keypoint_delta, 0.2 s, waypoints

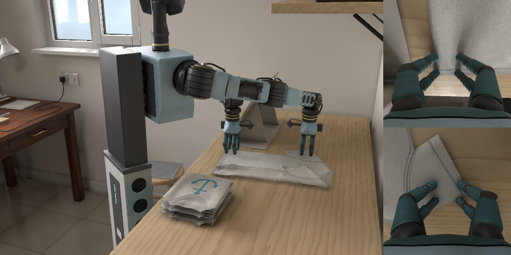R 476 647 1493, 0 100 0, 33 0 94, 34, tips 19 -25 131, 19 25 131, -19 26 131, -19 -25 131. L 162 647 1521, 0 100 -1, -33 -1 -95, 31, tips 19 23 131, 19 -24 131, -19 -23 131, -19 23 131. Base. Camera 1483, -1 34 94, 100 2 0

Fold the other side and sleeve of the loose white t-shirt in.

R498503498504500507498500491t500505500i500496500m500495500r500505500 L499502498503501510498501493t500495500i500504500m500505500r500496500 B500500500
